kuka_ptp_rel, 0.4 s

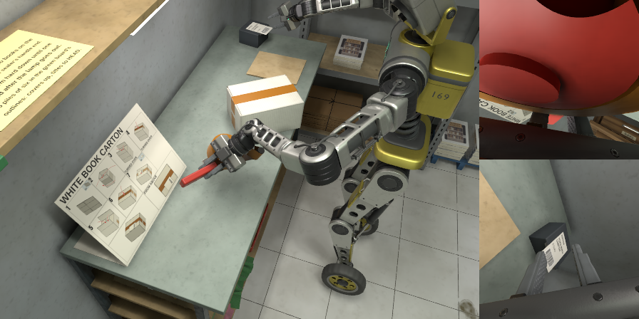R joints 65 65 -79 86 30 -40 -29, 615 -448 189, 79 -23 -56, 57 -6 82, 38. L joints 76 66 -102 103 22 -69 -46, 527 438 153, 60 51 -61, -80 44 -42, 22. Torso joints 476. Base. Camera 130 1109 1082, 26 -61 -75, -92 -39 0

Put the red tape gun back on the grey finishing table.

R: PTP_REL {A1 -7.70, A2 -5.63, A3 0.67, A4 -16.58, A5 -12.98, A6 4.03, A7 8.79}
R: GRIP(42.0)
L: PTP_REL {A1 -2.79, A2 -1.70, A3 0.23, A4 -15.34, A5 18.07, A6 -6.67, A7 -7.95}
L: GRIP(0.0)
